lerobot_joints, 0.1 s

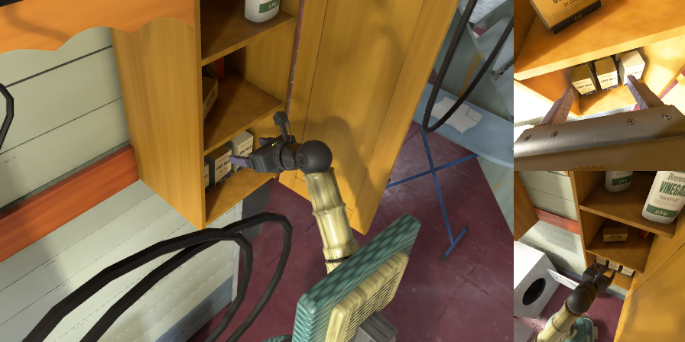R joints 20 -15 -26 66 10 71 -17, 291 -264 1614, 74 -43 -51, -51 -86 0, 90. Torso joints 716. Camera 93 529 2366, 15 -69 -71, -96 -28 6
{"j1.pos": 20.0, "j2.pos": -15.5, "j3.pos": -26.0, "j4.pos": 66.0, "j5.pos": 9.6, "j6.pos": 71.1, "j7.pos": -16.7, "grip.pos": 82, "t1.pos": 716.2}

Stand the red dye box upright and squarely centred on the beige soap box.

{"j1.pos": 20.3, "j2.pos": -15.7, "j3.pos": -25.7, "j4.pos": 66.7, "j5.pos": 9.6, "j6.pos": 70.7, "j7.pos": -16.8, "grip.pos": 82, "t1.pos": 742.9}
